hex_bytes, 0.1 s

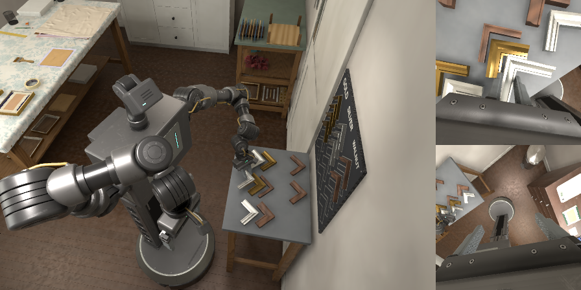R -98 722 290, 0 100 0, -49 0 -87, 110. L 144 1269 797, 24 94 -25, -83 7 -55, 24. Base. Camera 2198, -1 79 62, 100 1 0

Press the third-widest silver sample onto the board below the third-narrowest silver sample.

8008008008008008000008FE6E57E489F8D9844FFF800800800
